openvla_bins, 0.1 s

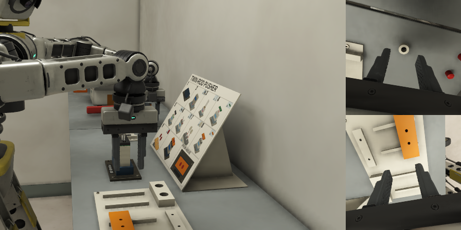R -94 104 852, -3 97 22, -97 3 -25, 40. L -94 13 1663, -3 97 22, 97 -3 26, 44. Base. Camera 436, 3 -97 -22

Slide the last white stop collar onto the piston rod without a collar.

128 128 128 128 128 128 93 128 130 128 128 128 128 76 128 128 128
